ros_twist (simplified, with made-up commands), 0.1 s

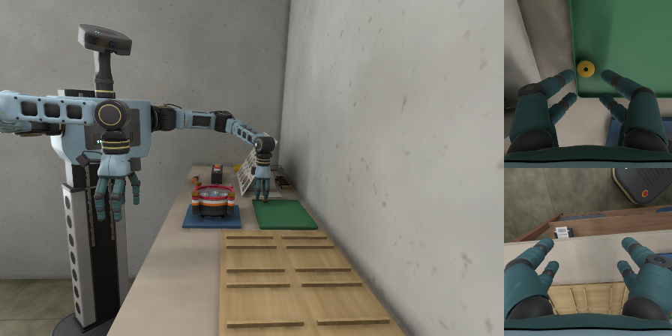R 501 -163 162, 2 0 -100, -66 75 -1, 87, tips 19 -52 131, 19 52 131, -19 52 131, -19 -52 131. L 450 462 41, -1 0 -100, 72 -70 -1, 33, tips 18 25 131, 19 -25 131, -19 -24 131, -19 25 131. Base. Camera 1146 -446 422, -62 75 -23, 76 65 5

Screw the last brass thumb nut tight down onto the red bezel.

right_twist: {linear: {x: 0.000, y: 0.000, z: 0.000}, angular: {x: 0.00, y: 0.00, z: 0.00}}
right_gripper: {position: 0.088}
right_thumb: {thumb_x: 0.000, thumb_y: 0.000, thumb_z: 0.000}
right_index: {index_x: 0.000, index_y: 0.000, index_z: 0.000}
right_middle: {middle_x: 0.000, middle_y: 0.000, middle_z: 0.000}
right_ring: {ring_x: 0.000, ring_y: 0.000, ring_z: 0.000}
left_twist: {linear: {x: 0.010, y: -0.009, z: -0.014}, angular: {x: 0.00, y: 0.00, z: 0.00}}
left_gripper: {position: 0.033}
left_thumb: {thumb_x: 0.000, thumb_y: 0.000, thumb_z: 0.000}
left_index: {index_x: 0.000, index_y: 0.000, index_z: 0.000}
left_middle: {middle_x: 0.000, middle_y: 0.000, middle_z: 0.000}
left_ring: {ring_x: 0.000, ring_y: 0.000, ring_z: 0.000}
cmd_vel: {linear: {x: 0.000, y: 0.000}, angular: {z: 0.00}}
